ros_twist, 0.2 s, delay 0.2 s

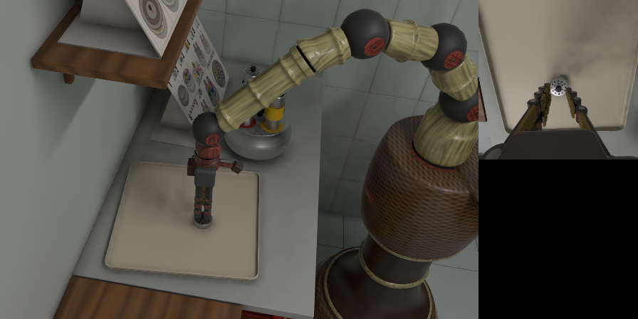R 740 87 74, 0 0 -100, -19 -98 0, 34. Camera 883 1023 1168, -17 -70 -69, -98 15 9

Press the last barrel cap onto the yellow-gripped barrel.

twist: {linear: {x: 0.000, y: 0.000, z: 0.000}, angular: {x: 0.00, y: 0.00, z: 0.00}}
gripper: {position: 0.034}
